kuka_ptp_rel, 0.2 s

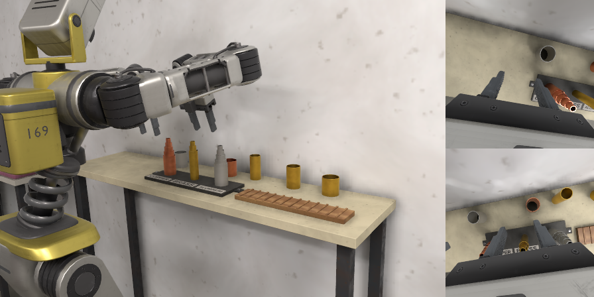R joints 102 22 -95 97 -100 82 -105, 504 -42 171, 38 1 -93, 2 -100 0, 57. L joints 91 48 -85 104 -99 87 -126, 492 205 138, 24 0 -97, -2 -100 0, 63. Torso joints 415. Base. Camera -481 -879 393, 77 60 -22, 61 -79 -4

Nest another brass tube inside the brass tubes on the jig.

R: PTP_REL {A1 -1.78, A2 6.40, A3 -0.79, A4 -0.29, A5 -0.93, A6 -3.23, A7 -8.45}
L: PTP_REL {A1 -1.34, A2 -6.11, A3 -0.90, A4 -6.06, A5 -2.58, A6 -2.05, A7 0.43}
L: GRIP(65.7)
